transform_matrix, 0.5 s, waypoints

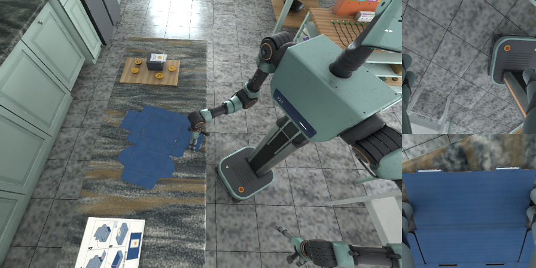R 419 -253 892, 0 0 -100, 71 71 0, 126, tips 0 -78 144, 12 78 144, -12 78 144. L 312 442 980, 0 0 -100, 0 -100 0, 126, tips 0 75 145, 12 -74 147, -12 -74 147. Base. Camera 647 166 1910, -24 -38 -89, -88 48 3
right matrix: -0.706 0.708 0.003 0.419 0.708 0.706 -0.003 -0.253 -0.004 0.000 -1.000 0.892; gripper: 0.126; thumb: 0.000 -0.078 0.144; index: 0.012 0.078 0.144; middle: -0.012 0.078 0.144
left matrix: 1.000 -0.001 -0.003 0.312 -0.001 -1.000 -0.004 0.442 -0.003 0.004 -1.000 0.980; gripper: 0.126; thumb: 0.000 0.075 0.145; index: 0.012 -0.074 0.147; middle: -0.012 -0.074 0.147
base: 0.000 0.000 0.000

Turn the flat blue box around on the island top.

right matrix: -0.911 0.413 -0.004 0.367 0.413 0.911 0.003 -0.318 0.004 0.001 -1.000 0.888; gripper: 0.124; thumb: 0.000 -0.073 0.145; index: 0.012 0.074 0.147; middle: -0.012 0.072 0.147
left matrix: 1.000 -0.001 -0.002 0.312 -0.001 -1.000 -0.002 0.442 -0.002 0.002 -1.000 0.980
